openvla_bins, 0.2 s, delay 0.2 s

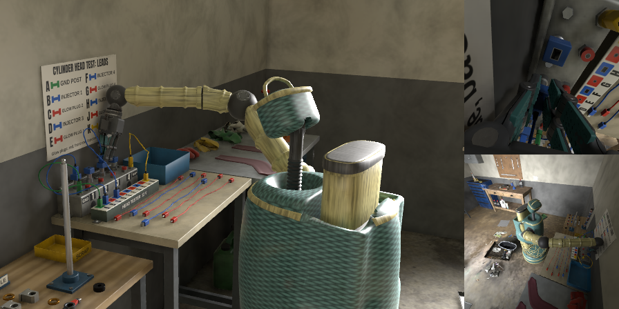R -484 3 2174, -19 98 -4, 93 17 -34, 15. Base. Camera 1561, 2 -96 -27

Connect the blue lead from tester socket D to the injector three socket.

128 128 127 128 128 128 69 128 128 128
